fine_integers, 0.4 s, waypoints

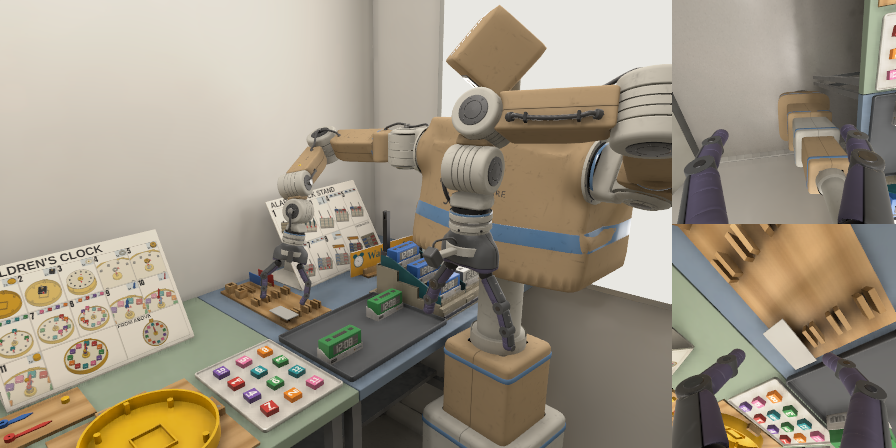R 308 -464 73, 28 2 -96, -78 59 -22, 90, tips 0 -54 146, 0 53 146. L 367 180 273, 0 0 -100, 0 -100 0, 126, tips 0 75 146, 0 -74 147. Base. Camera 926 601 636, -58 -76 -29, -79 61 -3
30796,-46383,7260,-13018,25595,-1670,9032,0,-5366,14629,0,5326,14648,36728,18024,27271,-31409,-10,41,12610,0,7455,14602,0,-7406,14654,0,0,0

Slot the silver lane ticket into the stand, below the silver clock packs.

30345,-46085,6878,-6761,25225,-481,9026,0,-5383,14627,0,5326,14720,36732,18014,27269,-31396,-6,28,12610,0,7458,14601,0,-7407,14654,2,-9,0
